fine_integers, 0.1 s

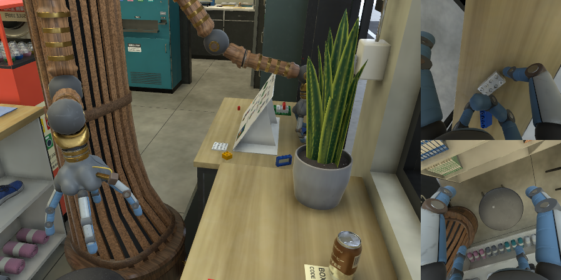R 444 -500 899, 12 0 -99, -70 -71 -8, 195, tips 0 -110 179, 109 0 179, 0 109 179, -109 0 179. L 709 514 786, 17 -4 -98, -21 -98 0, 80, tips 0 50 179, 140 0 161, 0 -50 179, 26 0 113. Base. Camera 1064 -957 1487, -46 77 -45, 86 52 0
44408,-49966,89857,-28616,11754,-1683,19540,0,-10960,17892,10940,3,17898,-2,10940,17898,-10939,2,17899,70872,51376,78633,30898,-3299,2691,8024,0,4982,17901,14032,1,16053,33,-5002,17877,2559,1,11343,0,0,0

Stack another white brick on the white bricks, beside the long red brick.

44431,-49967,89844,-28612,11754,-1673,19540,0,-10955,17894,10935,3,17900,-2,10935,17900,-10935,2,17900,70929,51344,78210,30967,-3317,2739,7963,0,4983,17896,14055,1,16060,39,-4992,17870,2556,1,11332,-1,1,-2
